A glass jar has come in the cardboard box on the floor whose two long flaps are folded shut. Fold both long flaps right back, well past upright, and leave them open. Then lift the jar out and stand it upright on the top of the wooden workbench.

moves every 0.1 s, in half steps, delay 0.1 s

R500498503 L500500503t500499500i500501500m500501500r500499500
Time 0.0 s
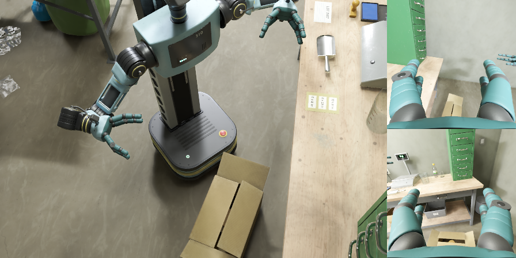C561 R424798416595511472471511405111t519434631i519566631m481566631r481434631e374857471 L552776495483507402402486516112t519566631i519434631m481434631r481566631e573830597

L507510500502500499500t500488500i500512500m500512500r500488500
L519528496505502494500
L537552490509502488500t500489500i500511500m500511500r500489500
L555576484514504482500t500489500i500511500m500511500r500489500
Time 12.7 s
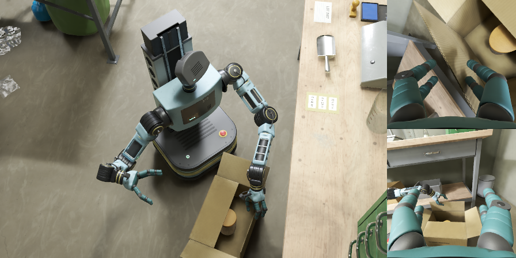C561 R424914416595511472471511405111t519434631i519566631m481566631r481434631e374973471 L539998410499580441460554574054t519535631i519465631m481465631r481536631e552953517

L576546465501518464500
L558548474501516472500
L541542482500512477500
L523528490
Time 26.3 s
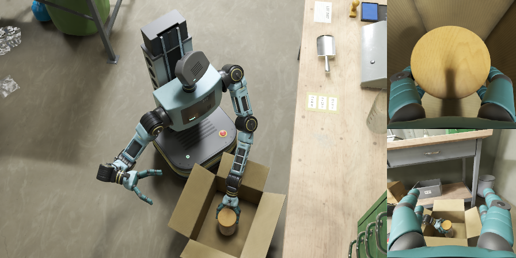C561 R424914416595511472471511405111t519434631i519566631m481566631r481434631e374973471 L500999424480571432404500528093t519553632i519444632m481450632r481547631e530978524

L501454502
L500426500
L500414500
L503402498500500500500
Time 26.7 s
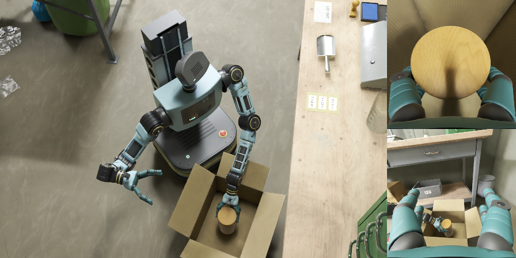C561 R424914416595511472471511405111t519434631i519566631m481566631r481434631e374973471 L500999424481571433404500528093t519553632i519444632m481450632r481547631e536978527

L508398494500498500500
L515388486502494499500
L521378482502492499500
L527370480502490499500
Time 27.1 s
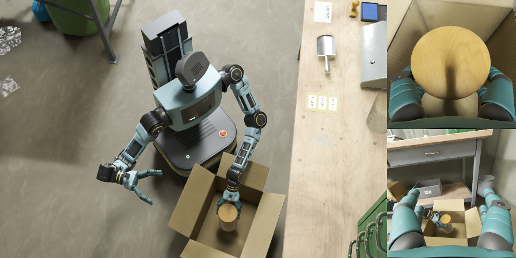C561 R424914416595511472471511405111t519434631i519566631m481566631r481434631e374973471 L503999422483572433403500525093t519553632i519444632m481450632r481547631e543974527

L530366480500488500500
L534366482498488501500
L534364485498488501500
L536364488498490501500
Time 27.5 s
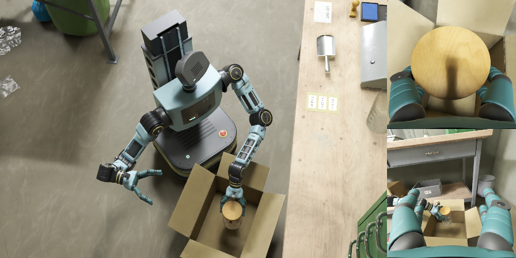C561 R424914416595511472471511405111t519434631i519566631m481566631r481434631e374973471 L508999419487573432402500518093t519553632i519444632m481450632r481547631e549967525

L536364491500490500500
L537364492500490500500e518456481
L537366492500490500500e516454481
L538366494497490500500
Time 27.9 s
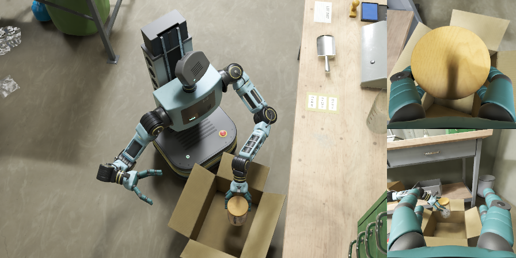C561 R424914416595511472471511405111t519434631i519566631m481566631r481434631e374973471 L514985418491573432401500512093t519553632i519444632m481450632r481547631e553959522

L540366497497488500500
L542366499497488500500
L541366502500490500500
L542366503500490500500
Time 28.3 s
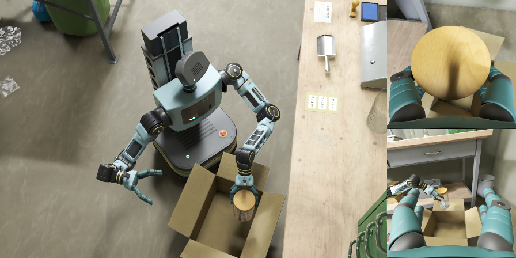C561 R424914416595511472471511405111t519434631i519566631m481566631r481434631e374973471 L521963417496572431400500506093t519553632i519444632m481450632r481547631e556950519

L542368506500490500500
R500498503 L543368508500490500500
L543370508498490501500
L542374509497492500500e496438485
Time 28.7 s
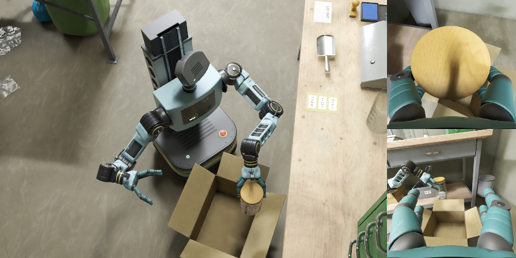C561 R424914416595511472471511405111t519434631i519566631m481566631r481434631e374973471 L529941418500573432400500500093t519553632i519444632m481450632r481547631e558938516

L540382510497492500500e496438488
L533404510499492498500e492452489
L524428509e498458494
L514456505
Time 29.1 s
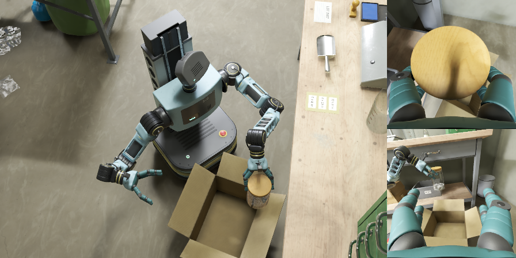C561 R424914416595511472471511405111t519434631i519566631m481566631r481434631e374973471 L535925419503573431400500496093t519553632i519444632m481450632r481547631e557929515

hold
hold
Lt500471499i500542498
hold
hold
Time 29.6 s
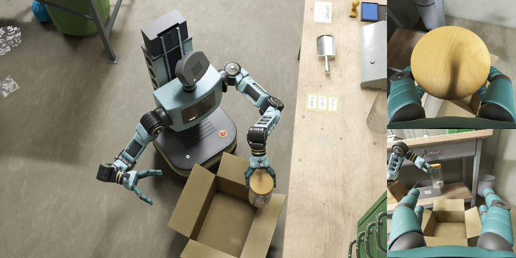C561 R424914416595511472471511405111t519434631i519566631m481566631r481434631e374973471 L536922419503573431400500495092t519553631i519444632m481450632r481547631e557927514

L501496504
R500496503 L501494504
R500492503e500494500 L501490504e500494500
R500484503e500486500 L500482503e500486500
R500474503e501476502 L500472503e500476500
R500464503e501466502 L500462503e500466500
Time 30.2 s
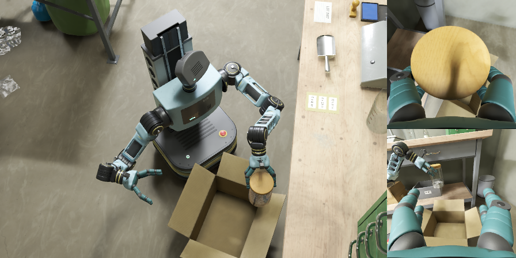C561 R424912416595511472471511405111t519434631i519566631m481566631r481434631e374971471 L536920419503573431400500495092t519553631i519444632m481450632r481547631e557925515

R500456503e501458502 L500454503e500458500
R501448502e500450500 L500446503e500450500
R501440502e498444497 L500438503e499444498
R500432503e495438494 L501430504e496438498
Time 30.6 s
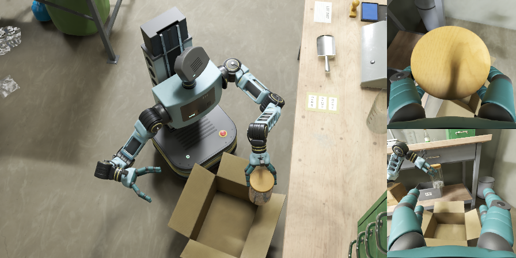C561 R424904416595511472471511405111t519434631i519566631m481566631r481434631e374963471 L536912419503573431400500495092t519553631i519444632m481450632r481547631e557917514

R500436503e496442495 L501434504e499440498
R500442503e499446498 L500440503e499444498
R501444504e500448500 L500442503e499446498
R501444504e500448500 L500440503e499446498
